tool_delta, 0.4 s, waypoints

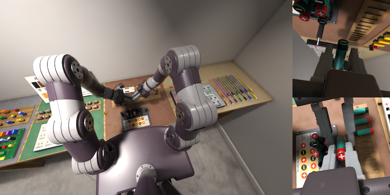R -82 592 364, -69 71 -17, -23 0 97, 17. L -113 611 357, 69 71 16, -23 1 97, 30. Base. Camera 742, 0 85 52, 100 0 0

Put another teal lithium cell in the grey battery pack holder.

R495484498500482500496 L508506474500505515500 B500500500
